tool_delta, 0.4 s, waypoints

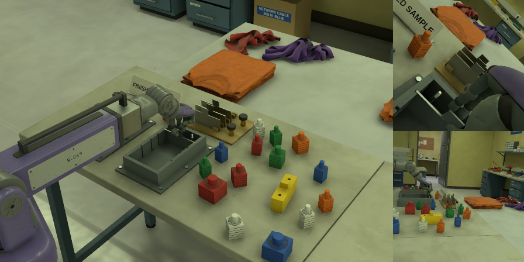R -88 1037 1470, 2 100 5, 48 -6 88, 16, tips 15 33 122, 23 65 123, 7 63 123, -8 30 75, -18 32 66. Base. Camera 1115, -2 58 82, 100 3 0

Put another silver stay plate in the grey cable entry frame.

R500500494500500499501t500500500i500497499m500500500r500501502l500501504
